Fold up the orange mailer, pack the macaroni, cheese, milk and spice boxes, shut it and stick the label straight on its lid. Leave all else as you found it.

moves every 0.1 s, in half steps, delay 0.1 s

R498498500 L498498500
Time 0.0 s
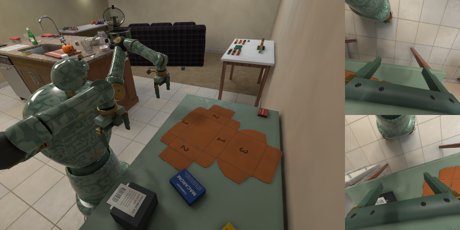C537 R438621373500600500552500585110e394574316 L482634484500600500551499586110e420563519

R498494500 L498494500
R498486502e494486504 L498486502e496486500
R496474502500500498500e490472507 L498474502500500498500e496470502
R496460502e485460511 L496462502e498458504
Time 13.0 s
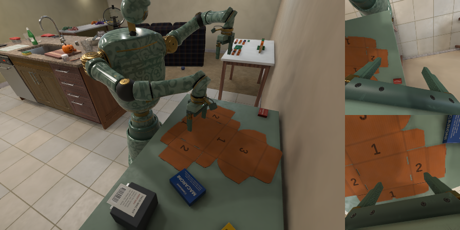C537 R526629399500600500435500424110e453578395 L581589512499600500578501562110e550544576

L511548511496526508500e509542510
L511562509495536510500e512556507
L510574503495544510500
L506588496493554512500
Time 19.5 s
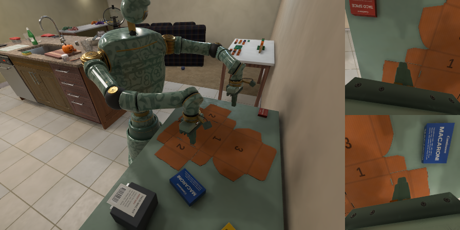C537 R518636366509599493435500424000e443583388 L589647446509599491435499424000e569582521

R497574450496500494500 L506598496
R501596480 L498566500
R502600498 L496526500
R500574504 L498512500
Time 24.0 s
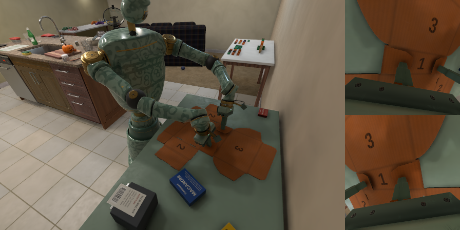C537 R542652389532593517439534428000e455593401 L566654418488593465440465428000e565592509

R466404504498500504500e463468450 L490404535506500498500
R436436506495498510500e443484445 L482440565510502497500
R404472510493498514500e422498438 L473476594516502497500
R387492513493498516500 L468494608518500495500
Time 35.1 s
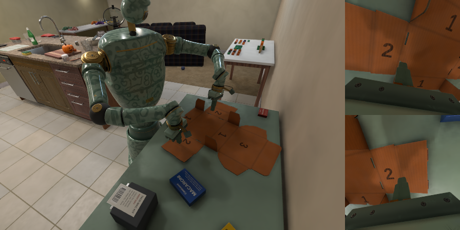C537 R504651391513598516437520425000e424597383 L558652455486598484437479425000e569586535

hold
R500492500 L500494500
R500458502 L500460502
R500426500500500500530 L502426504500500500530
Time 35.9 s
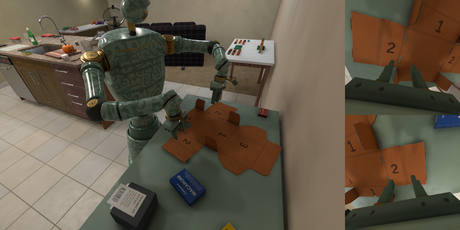C537 R505636391516597518436524427065e424590380 L565638460483597481437475427064e569579542

R508490502508504494534 L552488535492504504535
R508498504508504494521 L550494531494502504521
R513526511 L529524514496502504500
R519554517502500498500 L506558498
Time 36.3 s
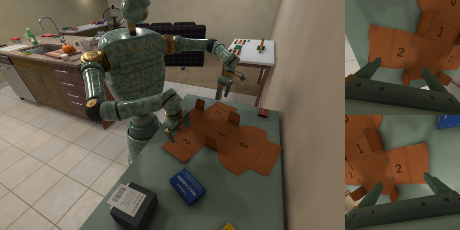C537 R507637392520595522435530430110e424592381 L574638465479595477436469430110e568580548

R523578523 L489580485
R521580525 L481580477498500500500e500528474
R517562523 L481560479
R513536519 L483536483
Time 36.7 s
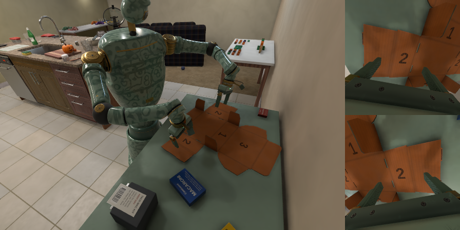C537 R512651396520595523436530430110e428601386 L572653462478595477436468430110e568585543

R507516510 L489516491
R502506504
hold
hold
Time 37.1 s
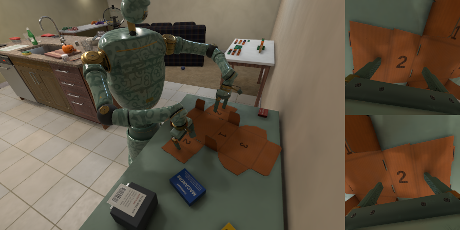C537 R513655398520595522436530430110e429602387 L571656460480595477436469430110e568586542

R498496500496500502463 L500498502504500498463
R496492498490500509460 L502494506510500491460
R494500492485500515460 L506500508517500485460
R491508488479500519460 L511510511523500481460
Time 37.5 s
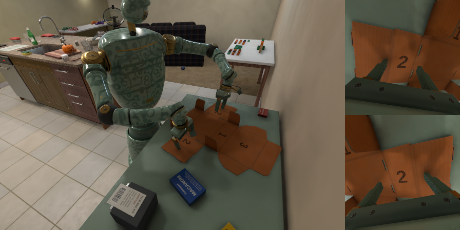C537 R513654398516597518434524428110e432600387 L571656461484597482434476428056e568586540

R489514489475500523500 L513516513525500479460
R489514489475500521460 L513514513523500479470
R494514494485500513460 L509516510515500485500
R498516498494500504460 L502516502
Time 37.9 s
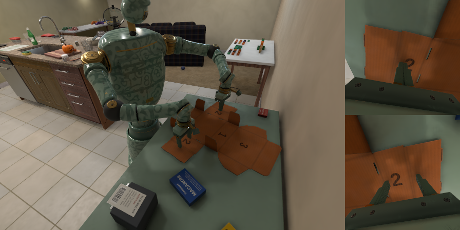C537 R511657395501600501432502426053e438597389 L574659464498600499432498426000e569586534

R498516500498500500463 L498514500
R498512502 L498510500
L500508502
hold
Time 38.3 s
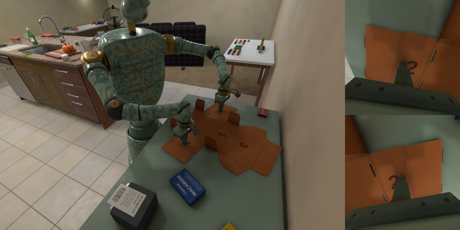C537 R511659395501600500432500426000e438598390 L574661464500600500432500426000e569587533

hold
R483506485 L482508493500498500500
R468506472500498502500 L465506484
R462506462500496502500 L455506477500498502500
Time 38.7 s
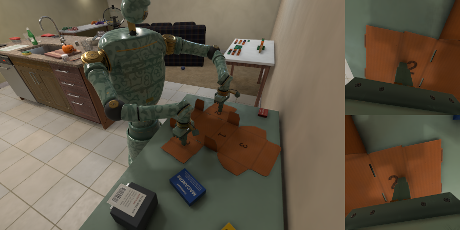C537 R507659392500600500433500426000e436598388 L570661462500600500433500426000e569587532

R462506464500496502500 L455506477500496502500
R464506468500496502500 L455506479500496502500
R468504470500496502500 L459504480500496502500
R479494479 L471494486
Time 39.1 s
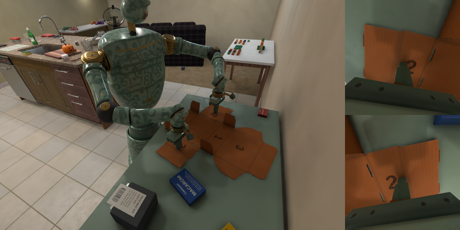C537 R501659386500600500435500424000e429598385 L562661458500600500435500424000e568588528

R489484491 L488484493
R498482500 L498484500498500500500
hold
hold
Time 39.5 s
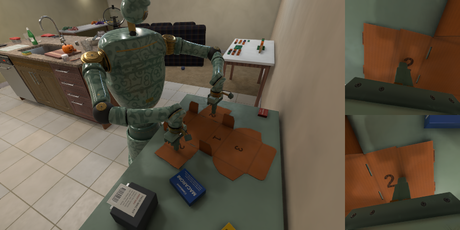C537 R500657385500600500435500424000e428597384 L561659457500600500435500424000e569587527

hold
R473490478 L524490535
R445480453 L548482569
R434480440 L559484585
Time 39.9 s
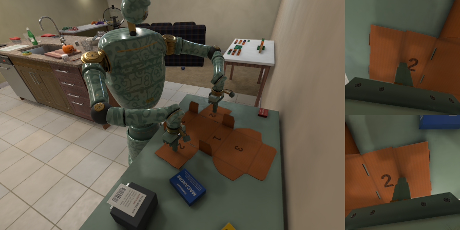C537 R495655380500600500435500424000e422596382 L566657464500600500436499424000e569585535

R438492438 L561492581
R444508439 L558506573
R455522449 L552520561
R472524472 L530524536
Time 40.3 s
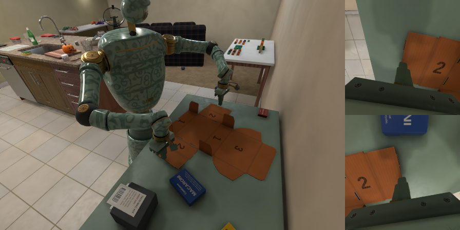C537 R483656368500600500435500424000e411596379 L578658480500600500435499424000e567583549

R491522490 L511522513
R498518498 L502518502
R500514502 L498514500
R500506502
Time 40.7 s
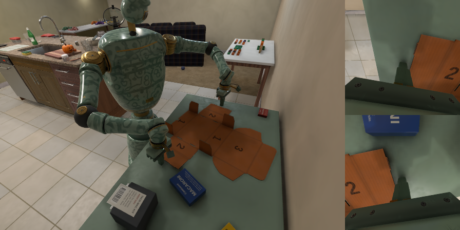C537 R482660366500600500435500424000e411597380 L580662481500600500435500424000e567584549

L498506500
hold
hold
R507502510 L492504492
R513500517 L485502487
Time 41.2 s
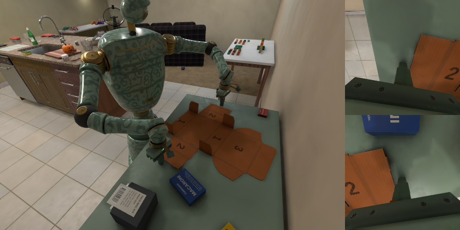C537 R482660367500600500435499424000e411598380 L580662481500600500436500424000e567584549

R515500517 L483502485e503496490
R511498509 L489500489
R504494506 L494496492
R502488502 L496490496
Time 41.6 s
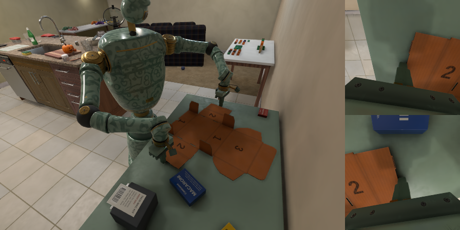C537 R484660369499600500435499424000e413598380 L578661479500600500435500424000e567584547

R504474506 L494476494
R506464508 L492464492
R509458514 L487456489
R513458517 L485456485
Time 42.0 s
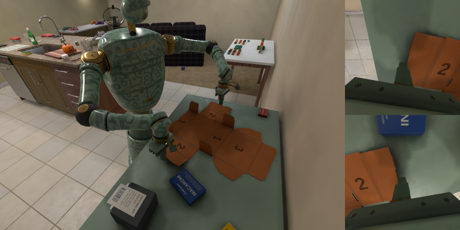C537 R485652370499600499435499424000e413594379 L577654478500600500436500423000e568581548

R515464519 L483462481
R513474517 L485474483
R496506496 L502506504
R479538475 L519536523
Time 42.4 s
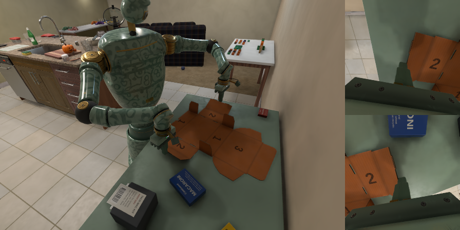C537 R486649371499600499435499424000e414592378 L576651477500600500436500423000e568580547

R479556477 L519554523
R487554489 L511554511
R494534498 L502534506
L500512502
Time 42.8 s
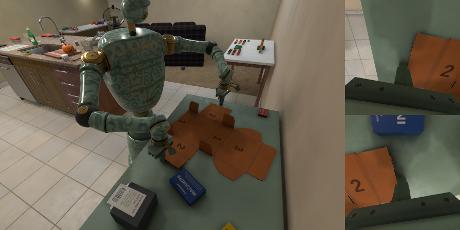C537 R483660368499600500435500424000e412598380 L579661480500600500435500424000e567584548

hold
R500498500
hold
hold
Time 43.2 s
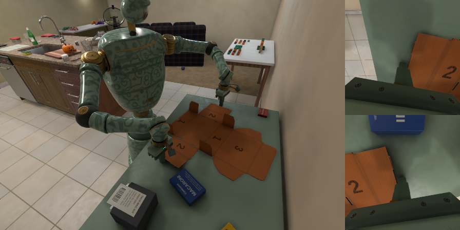C537 R483659368500600500435500424000e412598380 L579661480500600500435500424000e567584548

R502502502 L498500498
R504502502 L496502496
R506502504 L496504494
R506498506 L496500494
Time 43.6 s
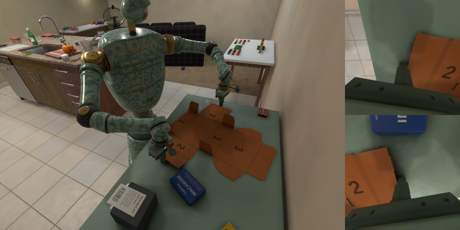C537 R484660368500600500435500424000e413598380 L578662479500600500436500424000e567584548

R504496506 L494496494
R502492504 L496492496
R502486508 L496484496
R505482510 L494478494
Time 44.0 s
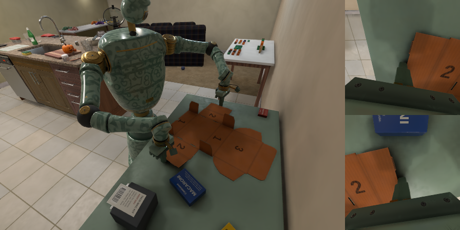C537 R485658369499600499435499424000e413597380 L578660479500600500436500424000e567584547

R509476512 L489472491
R511472513 L487466487
R517468519 L483466479
R519468525 L479472477
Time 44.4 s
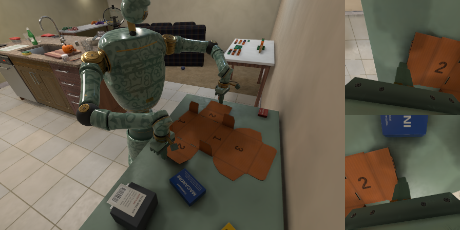C537 R487652371499600499435499424000e415594379 L576653476501600500436501423000e568582547

R515480519 L483484481
hold
hold
L492502492
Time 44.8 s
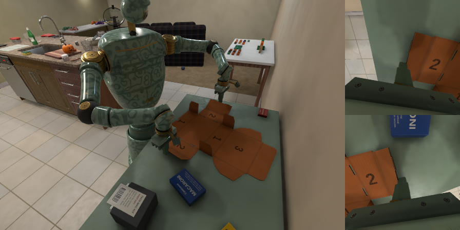C537 R488650372499600499435499424000e416593379 L575651475501600501436501423000e568581546

hold
hold
R509494512 L487494487
R515486519 L481484477
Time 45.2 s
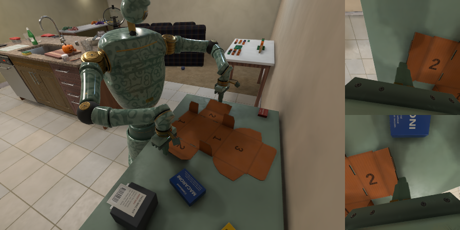C537 R489648373499600499435499424000e416592379 L574650474501600500436501423000e568581545

R522484529508500496500 L472482468492502506500
R528488534512500491500e510498501 L466490460489502511500
R537494544513500489500e514500503 L457498452487502513500
R541496550513500489500 L457498450487500513500
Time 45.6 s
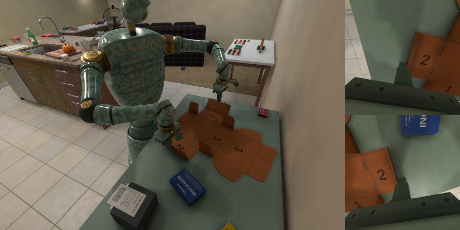C537 R495646381505600507435508424000e419591379 L567647466494600493436491424000e569581542

R541504552513500489500 L457504450487500513500
R539514548511500489500 L459512454487500511500e501510476
R532524540510500491500 L466522460488500509500
R526526533508500492500 L474524469492500506500
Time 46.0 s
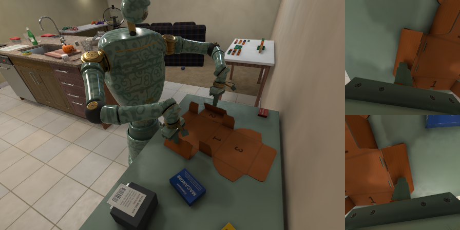C537 R502648389511598513436518425000e423595382 L560650457488598486437481425000e569584537

R513518519506500496500 L485518483
L494506494
L498500500498500500500
hold
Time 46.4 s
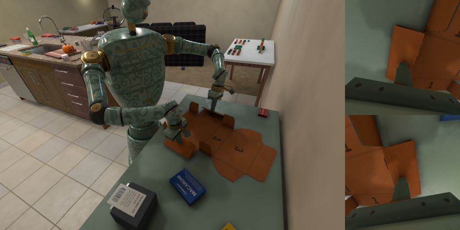C537 R504651391513598516436520426000e424597383 L558652455486598484437479425000e569585535

hold
hold
R500460500 L498460500
R500424498500500498530 L500424502500500500531
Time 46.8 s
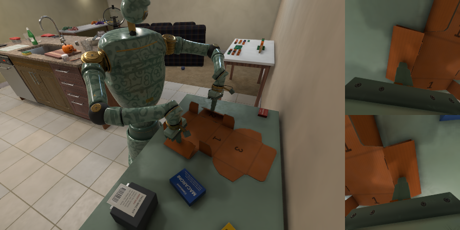C537 R504645391513598516436521426000e424596382 L558647455486598484437479425003e569584536

R495426490502500498500 L506426508498500502500
R489450483506500496540 L515450511496500504540
R487472475506500496534 L521472513494502506534
R484482473506500496540 L523482513492502506540
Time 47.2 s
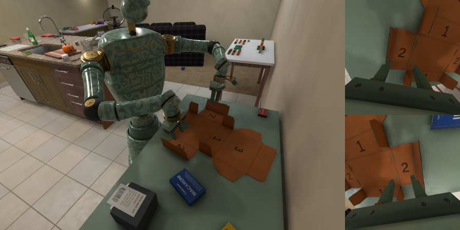C537 R502636388516597519437524426064e421590379 L561638457484597481437475426065e569579540

R485488475506500496534 L521488515492500506500
R487498479508500494528 L519496513494500504515
R497526490 L506526502496500504500
R508556508504500498500 L493556488
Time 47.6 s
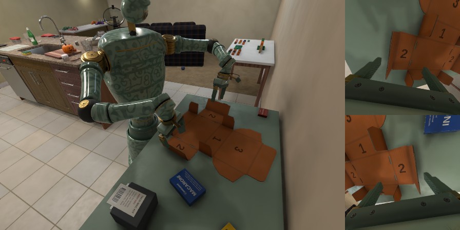C537 R500639384520595523438530428110e417591379 L564640459480595477438469428110e569580544

R517578519 L485576479498500500500
R519582525 L481580475
R515560523 L481560479
R513536517 L483536483500500500500
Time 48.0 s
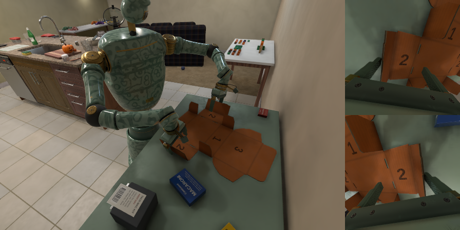C537 R504653389520595524438531428110e421600383 L560655454479595476438469428110e568588539

R507516510 L489516491
hold
hold
hold
hold
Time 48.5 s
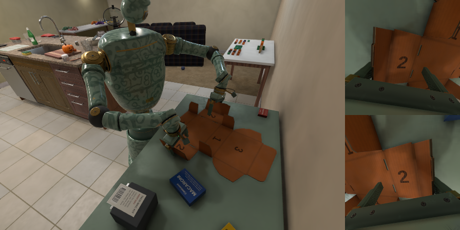C537 R505655389520595524438531428110e421601384 L560656453480595476438469428110e568589537

hold
hold
R498496502
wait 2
R500500500
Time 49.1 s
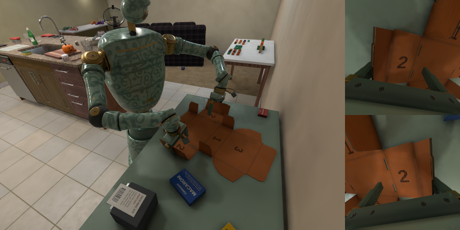C537 R505654389520595524438531428110e421601384 L560656453480595476438469428110e568589537

hold
R504500504 L494498494e504494494
R511500511 L485500485
R511496511 L483498485500498500500
R506492508 L490492493
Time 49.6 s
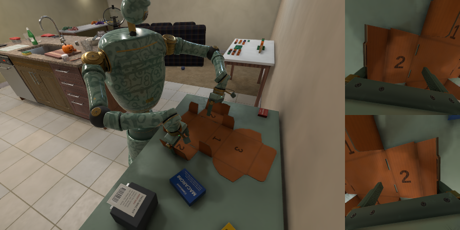C537 R506654391520595524438531428110e423602384 L557656451480595476439469427110e568588535

R502480506 L496480496
R505464510 L494464494
R511452515 L487452489
R519444523 L481444479
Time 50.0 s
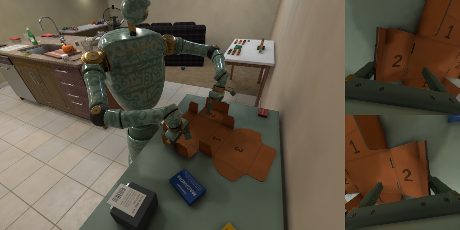C537 R507648392519595523438530428110e424598383 L557650450480595477439469427110e569586534

R526442533 L472444472
R532448538 L468450464
R528464534 L472464470
L485482483
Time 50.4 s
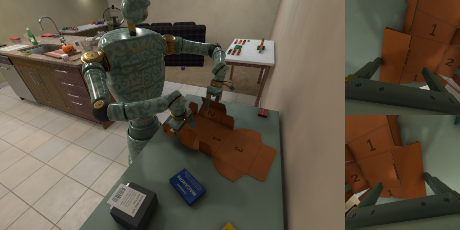C537 R513638398519595523438530428110e430593383 L551640444480595477439469427110e570582528

L494496494
hold
hold
hold
R474494469490498507500 L526494533510500493500
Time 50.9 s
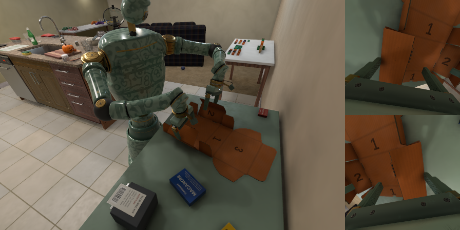C537 R513637399519595523438530428110e430593383 L551639443480595476439469427110e570582528

R453484443483500515500 L548484561519498485500
R472458466481512523500 L527460553527484480500
R509442512484528527497 L492444531533464480497
R539456548499550520500 L469460520527442486500
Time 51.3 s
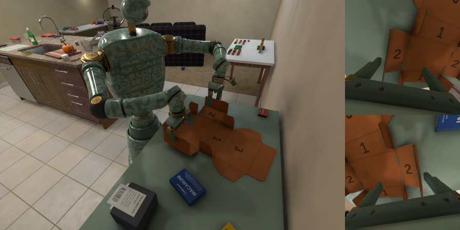C537 R508632392508599512431514429109e434582382 L556633452492599490443487419110e571574528

R556484569517568511500 L455488523516426495497
R563500576524574507500 L447502525510418501500
R565500578524576505497 L447504527508414502500e500474496
R565500576524576505500 L449504525508414502500
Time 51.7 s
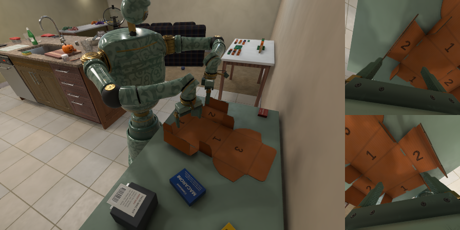C537 R522628409507597522403512479104e446579389 L545631457497600500502500400104e571568525

R567500576526578504500 L447502525508416502495
R567502576526578502500e534500528 L447504525508416502500
R566502574524576503496 L449510523508418502500
R564512568524574503500 L459534518506432502500
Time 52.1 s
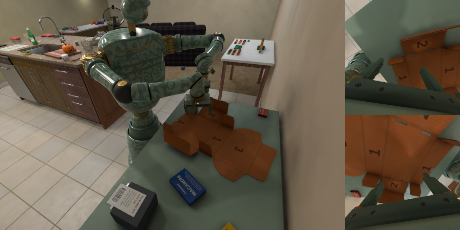C537 R536629425519593532407507536100e454579395 L534632462496600503560505420099e570564523

R558530563522566503500 L469564514504452502500
R536562538514540501500 L482588507502474502500
R513590515506516498500 L494596502
R500604502 L498572500
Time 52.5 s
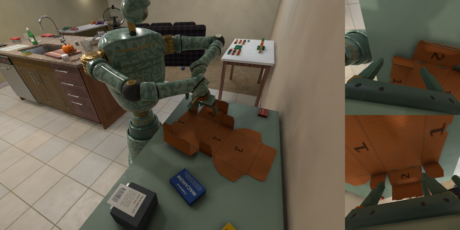C537 R544641433528589535423499564100e457587401 L530649464494600504577507436099e570573520

R498600500500500498500 L500538500
R498572500 L502514500
R498542502e503516512
R498526500
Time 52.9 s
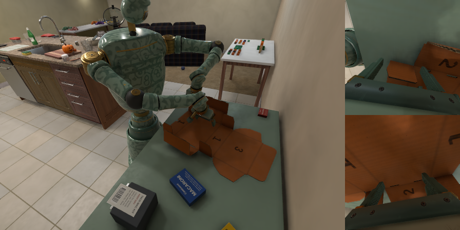C537 R544657433529589535423500564100e457595405 L530655464494600504577507436099e570577520

R498522500
R498516500
hold
hold
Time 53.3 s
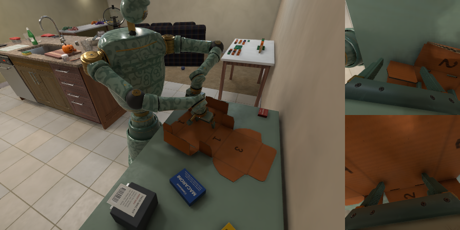C537 R544658433530589535424500564100e457596406 L530655464494600504576507436099e570577520

hold
hold
L502498498
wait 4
R498518500
hold
hold
L507502490506500508493
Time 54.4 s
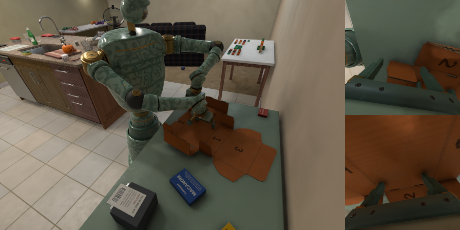C537 R544658433530589535424500564100e457596406 L530654464494600504576507436099e570577520

L511502481515500515489
L511496483519500523500
L509490489522500527500
L511488489524500529500
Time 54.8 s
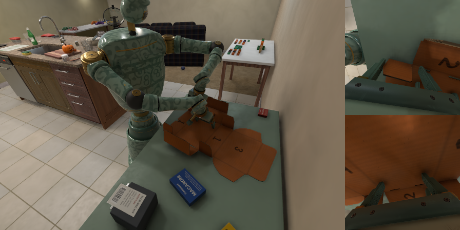C537 R544658433530589535424500564100e457596406 L531654462482597515574524438088e569577515

L515488487526500531500
L519486483526500531500
L523486479521500525497
L530480470507500510500
